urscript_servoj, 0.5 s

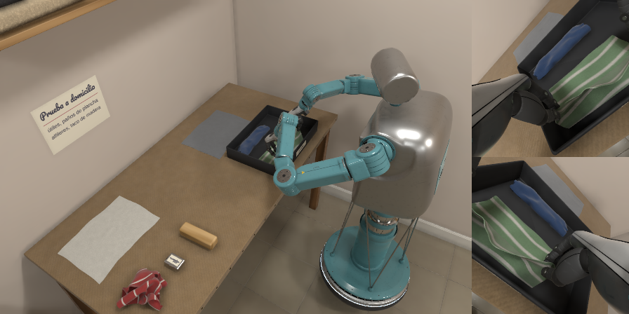R joints 75 30 -70 106 50 -94 68, 505 -103 897, -24 0 -97, 97 0 -24, 0, tips 16 42 122, 22 53 124, 4 53 124. L joints 69 28 -62 106 46 -98 63, 506 107 898, -24 0 -97, -97 0 24, 0, tips 15 -40 125, 24 -51 126, 4 -49 126. Torso joints 267. Base. Camera -51 1199 2006, 43 -60 -68, -84 -55 -6
servoj([1.3102, 0.5196, -1.2254, 1.8468, 0.8686, -1.6375, 1.1802]) # right
rq_move(255) # right
set_thumb([0.016, 0.042, 0.122]) # right
set_index([0.022, 0.053, 0.124]) # right
set_middle([0.004, 0.053, 0.124]) # right
servoj([1.2092, 0.4908, -1.0890, 1.8462, 0.7979, -1.7131, 1.0948]) # left
rq_move(255) # left
set_thumb([0.015, -0.040, 0.125]) # left
set_index([0.024, -0.051, 0.126]) # left
set_middle([0.004, -0.049, 0.126]) # left
set_torso([0.267])
set_base([0.000, 0.000, 0.0000])

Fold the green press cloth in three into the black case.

servoj([1.3358, 0.4211, -1.2222, 1.5265, 0.9787, -1.5850, 0.9991]) # right
set_thumb([0.016, 0.049, 0.120]) # right
set_index([0.021, 0.049, 0.122]) # right
set_middle([0.004, 0.053, 0.123]) # right
servoj([1.2456, 0.3931, -1.0798, 1.5256, 0.8915, -1.6621, 0.9288]) # left
set_thumb([0.016, -0.057, 0.119]) # left
set_index([0.020, -0.039, 0.121]) # left
set_middle([0.005, -0.044, 0.123]) # left
set_torso([0.266])
